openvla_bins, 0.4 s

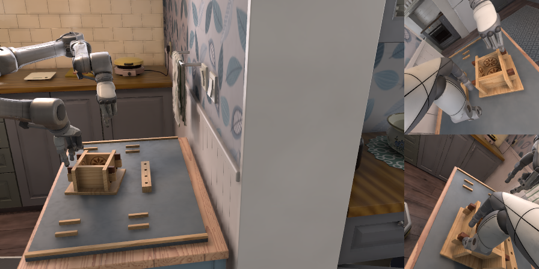R -446 84 1193, 0 93 37, 7 -37 93, 14, tips 15 30 134, 16 72 135, 7 47 80, -11 44 71. L -366 -51 1356, 0 93 37, -37 -34 86, 24, tips 14 -23 134, 16 -78 136, 7 -47 80, -11 -43 71. Base. Camera 1467, 0 -93 -37

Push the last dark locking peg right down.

128 136 131 128 126 128 26 128 130 128 128 125 128 128 128 128 128 128 128 128 128 128 128 128 128 59 128 128 128 128 128 128 128 128 128 128 128 128 128 128 128
